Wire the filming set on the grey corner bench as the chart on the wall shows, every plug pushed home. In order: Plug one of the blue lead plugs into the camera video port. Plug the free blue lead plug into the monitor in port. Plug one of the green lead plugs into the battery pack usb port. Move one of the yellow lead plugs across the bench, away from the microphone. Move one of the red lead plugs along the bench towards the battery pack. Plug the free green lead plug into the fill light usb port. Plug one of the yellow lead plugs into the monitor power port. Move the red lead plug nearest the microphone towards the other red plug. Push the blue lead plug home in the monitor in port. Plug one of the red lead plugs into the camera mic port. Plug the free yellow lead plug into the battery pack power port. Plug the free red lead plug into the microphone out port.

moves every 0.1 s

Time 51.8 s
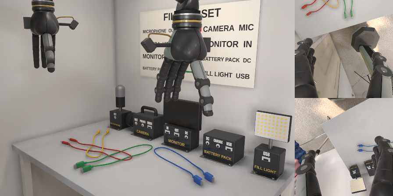C511 R519527393499600500456500590126t500425645i523574647m500574647r477574647e493450319 L428512451500600499545499411126t500576645i523426647m500426647r477426647e359436416

R499499498 L499499498
hold
L499500499500499499500
L498500499499497498500
L496501500498496498500
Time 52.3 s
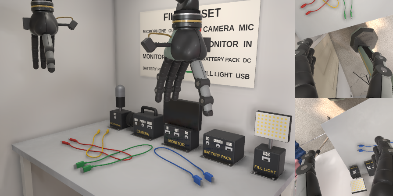C511 R519527393499600500456500590126t500425645i523574647m500574647r477574647e492450319 L428512451502600498547497412126t500576645i523426647m500426647r477426647e358437417

L494503500497495497500
L494505500497493495500
L494506500496492494500
L493507500494491494500
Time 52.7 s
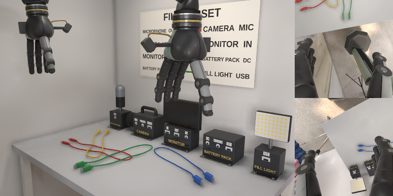C511 R519527393499600500456500590126t500425645i523574647m500574647r477574647e492450319 L425515452509599492556489418126t500576645i523426647m500426647r477426647e351442419

L494508500493490494500
L495511499492489494500e484520508
L497513497491488493500
L499514496490488493500
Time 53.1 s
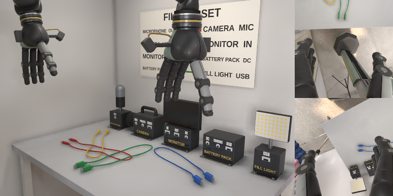C511 R519527393499600500456500590126t500425645i523574647m500574647r477574647e492450319 L424520452521596482567473431126t500576645i523426647m500426647r477426647e343452422

L502516495489489493500
L505517494488489493500e487535516
L509518493487488494500e490538518
L513520491485488495500e494541520
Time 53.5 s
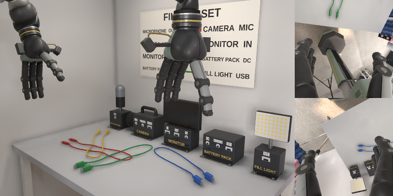C511 R519527393499600500456500590126t500425645i523574647m500574647r477574647e492450319 L427528449534589469575454452126t500576645i523426647m500426647r477426647e337466428

L517520490485489496500e498541521
L520519489485490498500e504539522
L524520486485491500500e510539524
L528519485485492501500e516537524
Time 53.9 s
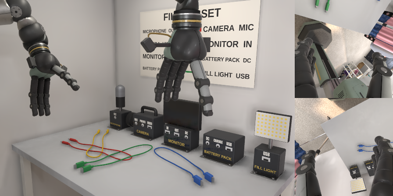C511 R519527393499600500456500590126t500425645i523574647m500574647r477574647e493450319 L436537444542579455579444475126t500576645i523426647m500426647r477426647e338484438

L532518483485492503500e522536525
L533517481487493505500e527532524
L533514479489495507500e531526524
L534511478490495508500e535520522
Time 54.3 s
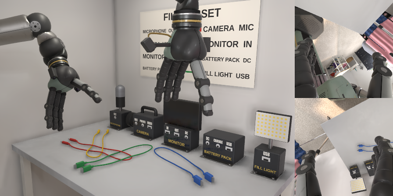C511 R519527393499600500456500590126t500425645i523574647m500574647r477574647e493450319 L451545436539573444586449494126t500576645i523426647m500426647r477426647e350497448

L533509477492496510500
L531507477494497511500
Re498501503 L529506477496497511500e540502516
L527503480499496511500e537496513
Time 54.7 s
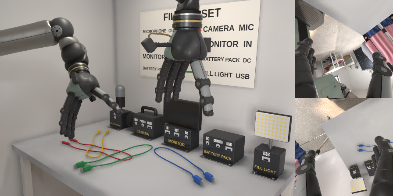C511 R519527393499600500456500590126t500425645i523574647m500574647r477574647e492450319 L463548428532573439592461501126t500576645i523426647m500426647r477426647e366501455

L526501481502496512500e541490511
L522501483503496513500e540486509
L518500487505495512500e536483505
L516499490506494511500e533480502
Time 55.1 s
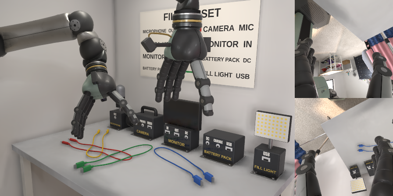C511 R519527393499600500456500590126t500425645i523574647m500574647r477574647e492449319 L473549421520581445598481507126t500576645i523426647m500426647r477426647e382496459

L513499493507494510500e529478500
L511498496508494509500e527476498
L509497499509494508500e525476496
L507496501509493508500e522476495
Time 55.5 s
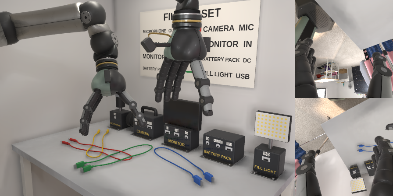C511 R519527393499600500456500590126t500425645i523574647m500574647r477574647e492450319 L478549420512589457599493514126t500576645i523426647m500426647r477426647e393486458

L506496503509493507500e518478495
L505495504508493505500e515480494
L503495505507494504500e512482494
L502495505507495503500e510484494
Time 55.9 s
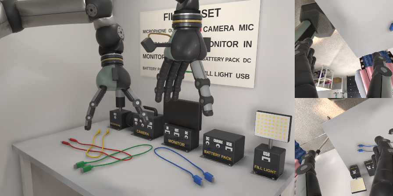C511 R519527393499600500456500590126t500425645i523574647m500574647r477574647e492450319 L480547423508595469597499524126t500576645i523426647m500426647r477426647e399477456

L502496504506496503500e509487495
L501496502504497502500e507490496
L501497501503497501500e505493497
L500498500
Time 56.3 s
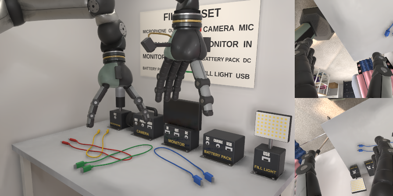C511 R519527393499600500456500590126t500425645i523574647m500574647r477574647e492449319 L481546424507596474596500528126t500576645i523426647m500426647r477426647e402472454

hold
L499499499501500500500
hold
hold
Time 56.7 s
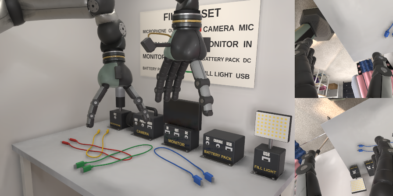C511 R519527393499600500456500590126t500425645i523574647m500574647r477574647e492450319 L481546425507597475596500528126t500576645i523426647m500426647r477426647e402472454

hold
hold
L499498498
L499498497
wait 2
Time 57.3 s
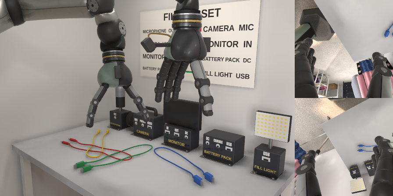C511 R519527393499600500456500590126t500425645i523574647m500574647r477574647e492450319 L481546424507597475596500528126t500576645i523426647m500426647r477426647e402472454

hold
L515487506500497500500e513484492
L530475514500495501500e524473485
L536469517500494501500e530469480
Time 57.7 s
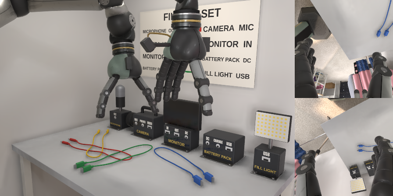C511 R519527393499600500456500590126t500425645i523574647m500574647r477574647e492450319 L489539428508597475594501533126t500576645i523426647m500426647r477426647e407466451

L533472516500494500500e528476481
L519482509
L505493502
hold
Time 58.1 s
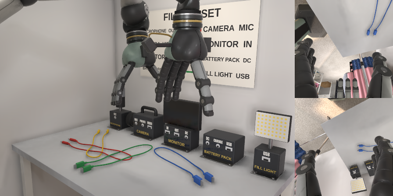C511 R519527393499600500456500590126t500425645i523574647m500574647r477574647e492450319 L497533432509597475593501537126t500576645i523426647m500426647r477426647e414459445

hold
hold
Li500495498r500495498
Li500487494r500487494
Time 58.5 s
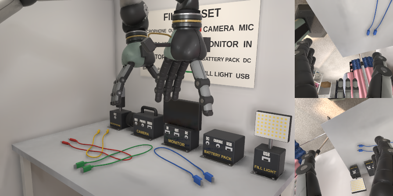C511 R519527393499600500456500590126t500425645i523574647m500574647r477574647e492450319 L497533432509597475593501537126t500576645i523424646m500426647r477424646e414459446

Li500477487r500477487
L499499499
Li500484489r500484489
Li500491493r500491493
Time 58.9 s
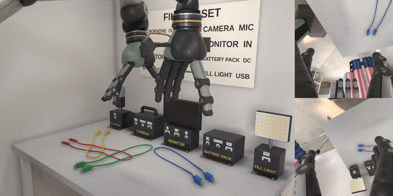C511 R519527393499600500456500590126t500425645i523574647m500574647r477574647e492450319 L497533432509597475593501537126t500576645i523403634m500426647r477403634e414459446

hold
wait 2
Ri500505498r500505498
Ri500514493r500514493
Ri500523487r500523487
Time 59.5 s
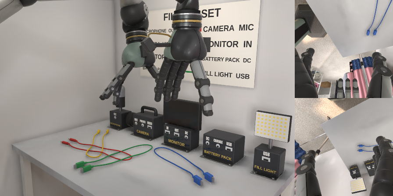C511 R519527393499600500456500590126t500425645i523578645m500574647r477578645e492450319 L497533432509597475593501537126t500576645i523398629m500426647r477398629e414459446

hold
Ri500513491r500513491
Ri500509493r500509493
hold
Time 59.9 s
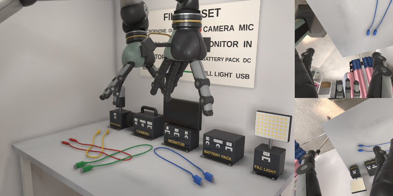C511 R519527393499600500456500590126t500424645i523599632m500574647r477599632e492450319 L497533432509597475593501537126t500576645i523398629m500426647r477398629e414459446

hold
Ri500501499r500501499 B500500501
B503504509
B509511524
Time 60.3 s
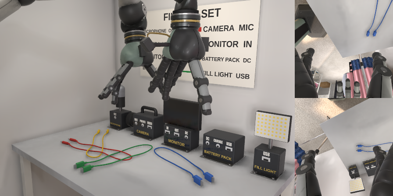C511 R518527395499600500454499589126t500424645i523601630m500574647r477601630e492450321 L495533434509597476592501538126t500576645i523398629m500426647r477398629e412459446

B514518541
Ri500502498r500502498 B518524555
B521527562
B522529566
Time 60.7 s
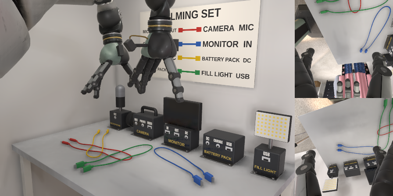C511 R504528428499600499440500580126t500424645i523601631m500574647r477601631e492450346 L475534462513597477585501553126t500576645i523398629m500426647r477398629e394459458

B521529566
B518525558
B515519545
B511513532
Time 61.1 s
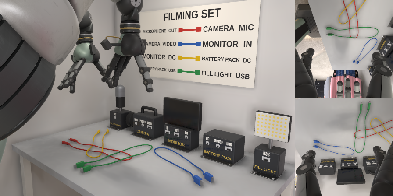C511 R485527455500600499428500569126t500424645i523601631m500574647r477601631e487449374 L452533484517596480575501566126t500576645i523398629m500426647r477398629e371459467

B505506515
hold
hold
hold
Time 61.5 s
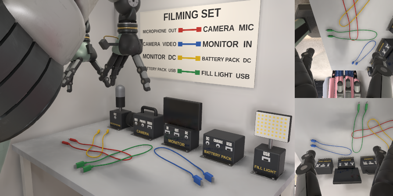C511 R485527455499600500427500568126t500424645i523601631m500574647r477601631e486449377 L450533484517597480574501567126t500576645i523398629m500426647r477398629e367459468

hold
hold
hold
hold
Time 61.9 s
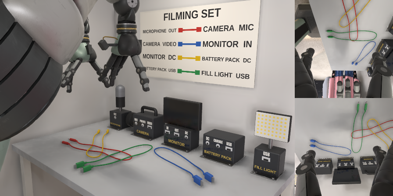C511 R484527457499600499427500568126t500424645i523601631m500574647r477601631e486450378 L450534486517596480574501567126t500576645i523398629m500426647r477398629e367459468

hold
hold
R507504495500507502500t500501500i500502498m500499500r500502498 L512497505495490500500t500499500m500502500
R514510492501515504500t500505500m500495500 L524495512489480499500t500495500m500505500
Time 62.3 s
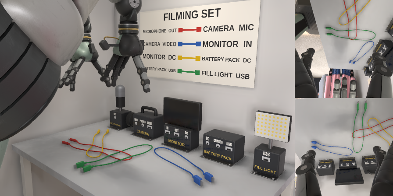C511 R486528455498600500432499573126t500425645i523601631m500573647r477601631e488450378 L453533487519595477567504574126t500575645i523398629m500427647r477398629e369459469

R520513490501518505500t500508500m500492500 L531495514487477499500t500492500m500508500
R521512489501518505500t500510500m500490500e529508491 L532495513488477500500t500490500m500510500
R518510489501517505500t500510500m500490500e524505490 L529494511488477499500t500490500m500510500
R516510489501517505500t500509500m500490500e524507490 L527493511488476499500t500491500m500510500
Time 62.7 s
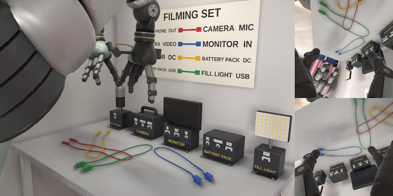C511 R495534451490600502454493589106t500436646i523600631m500561647r477600631e501453373 L467531493530590467537521590106t500564646i523398629m500439647r477398629e381463471

R515511489501517505500t500507499m500489499 L527493513488476499500t500493500m500510500e523509502
R516511490501517505500t500506499m500489499 L529494512488477499500t500494500m500511500e521509501
R519511490501517505500t500506500m500489500 L530495512488476498500t500494499m500511500e520513503
R519511490501517505500t500507500m500489500 L528495511488478499500t500493499m500511500
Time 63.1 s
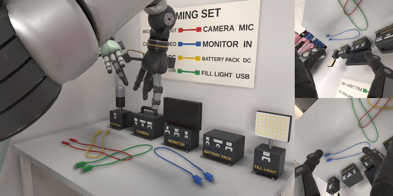C511 R502539448484599507479490597087t500443645i523600631m500548646r477600631e513458367 L480529499542583463504538592086t500556645i523398629m500452647r477398629e389468472

R517511489500517504500t500508500m500489500 L516496506493486499500t500492499m500511500
R517511489500518504500t500509500m500489500 L505498500t500492500m500512500
R516510489501518505500t500509500m500489500 L499498498t500491500m500512500
R517510490501517505500t500509500m500488500 L499498498t500491500m500512500
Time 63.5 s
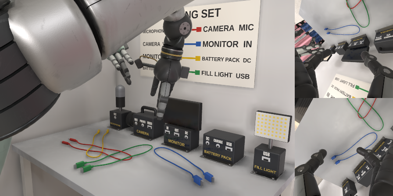C511 R509544444480597512507489599065t500452645i523600631m500535646r477600631e524464360 L482528500546581464497542591064t500548645i523398629m500466647r477398629e391470472

R518511490501517505500t500509500m500488500 Lt500491500m500505500
R518512490501517505500t500509500m500489500 Lt500491500m500505500
R518512490501517505500t500509500m500495500 Lt500491500m500503500
R517510490501517504500t500510500m500496500 Lt500490500
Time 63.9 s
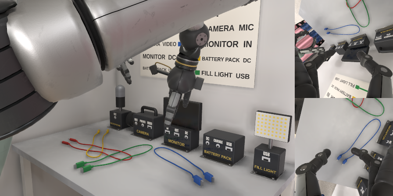C511 R516549441477596518529489595045t500461645i523600631m500524646r477600631e532471352 L483528500546581464497542591050t500539645i523398629m500471647r477398629e391470472

R516511489501517504500t500511499 Lt500496500
R516511490501517505500t500512499 Lt500493499i500501501m500512497r500501501
R517511490501518505500t500503499i500502498m500494499r500502498 Lt500499500i500500499m500501500r500500499
R517511490501518505500t500510497i500499500m500482494r500499500 Lt500496500
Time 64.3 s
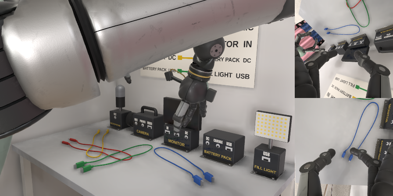C511 R525554437477594526557492582030t500472645i523600632m500520646r477600632e539478344 L483528500546581464497542591038t500533645i523399631m500477646r477399631e391470472

R516510490501517505500t500502500i500502498m500501500r500502498 Lt500496500i500499499m500495501r500499499
R517511490501517504500t500503501 Li500496496r500496496
R517511491501517504500t500501501m500510503 Li500496496r500496496
R516511491501517505500t500502501i500503498r500503498
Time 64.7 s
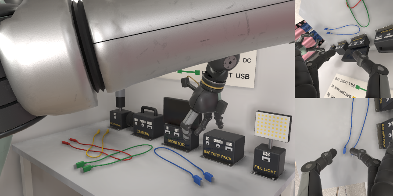C511 R532559433478592533577496564028t500475645i523599632m500521646r477599633e543484335 L483528500546581464497542591038t500529645i523400631m500473647r477400631e391470472

R515514491500516505500 Li500498498r500498498
R513518492500513504500i500504496r500504496
R509524494501510502500i500503497r500503497
R506530496501507501500i500502498r500502498e503515496
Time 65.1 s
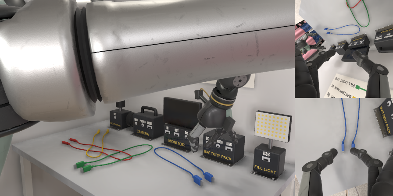C511 R538569430480591537587499549028t500476645i523602629m500522647r477602629e546491329 L483528500546581464497542591038t500529645i523401632m500473647r477401632e391470472

R503535498500504501500
R501537499
R499525499
R499507499
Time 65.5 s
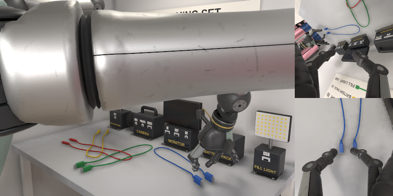C511 R538581430480591537588501547028t500476645i523603629m500522647r477603629e547498330 L483528500546581464497542591038t500529645i523401632m500473647r477401632e391470472

hold
hold
hold
hold
R499498500 L499500499
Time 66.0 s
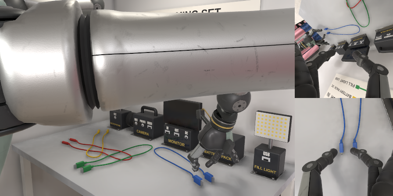C511 R538581430480591537588500547028t500476645i523603629m500522647r477603629e547498330 L483528500546581464497542591038t500529645i523401632m500473647r477401632e391470472

R498498499
hold
hold
hold
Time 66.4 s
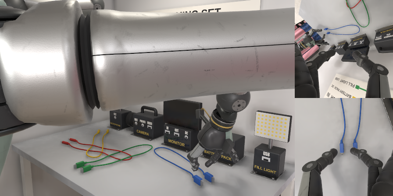C511 R538581430480591537588500547028t500476645i523603629m500522647r477603629e547498330 L483528500546581464497542591038t500529645i523401632m500473647r477401632e391470472

R498509498500501500500t500502500m500498500
R496519497500502500500t500503499m500497499
R495522496t500509497i500496503m500487496r500496503
R497518497501501499500t500502500i500501500m500498500r500501500
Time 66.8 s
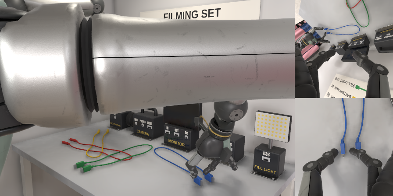C511 R537588429481591537589500545021t500479644i523602630m500518645r477602630e547501329 L483528500546581464497542591038t500529645i523401632m500473647r477401632e391470472

R498514498t500506499i500499501m500492498r500499501
R499509498500501500500t500498501i500502498m500504502r500502498
R500504499t500502501m500499502
R500502499t500503501i500501499m500500502r500501499
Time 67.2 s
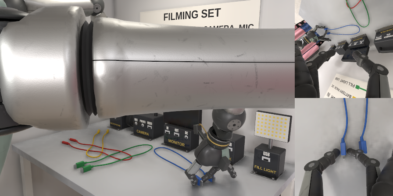C511 R537592429481591538590500544015t500482644i523602629m500515646r477602629e547504329 L483528500546581464497542591038t500529645i523401632m500473647r477401632e391470472

Rt500503501m500497501 L499500499
Rt500504500m500495500
Rt500505500m500495500
Rt500505500m500494500
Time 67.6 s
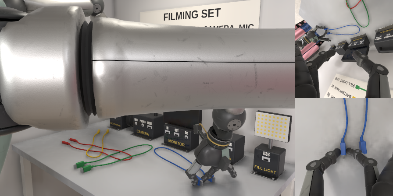C511 R536592429481591538590500544009t500485645i523603629m500512647r477603629e547504329 L482528500546581464497542591038t500529645i523401632m500473647r477401632e391470472

Rt500504499m500493497
Rt500513494i500497503m500478489r500497503
Rt500522488i500494505m500466478r500494505
Rt500525486i500494505m500464475r500494505
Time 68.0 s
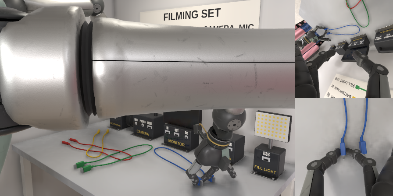C511 R536592429481591538590500544005t500487644i523600631m500509646r477600631e547504329 L482528500546581464497542591038t500529645i523401632m500473647r477401632e391470472

Rt500525486i500494505m500463475r500494505
Ri500494505r500494505
Ri500493505r500493505
R500499499t500524487i500493505r500493505e499498503
